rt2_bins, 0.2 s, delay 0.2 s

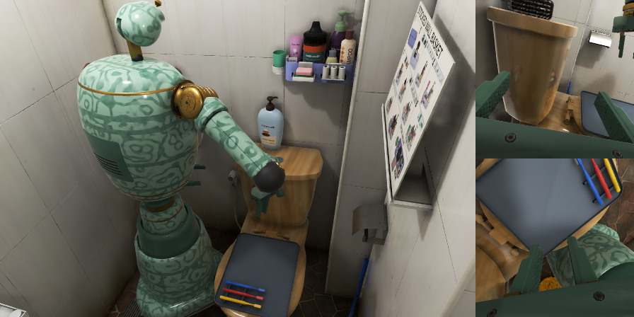R 177 -382 262, -26 2 -97, -96 9 26, 32. L 262 5 236, 46 -89 0, -89 -46 -2, 106. Base. Camera -608 -885 1228, 64 49 -60, 56 -83 -7

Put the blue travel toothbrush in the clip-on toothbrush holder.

0 101 129 97 127 141 146 181 128 128 128 128 128 128 9 128 128 128
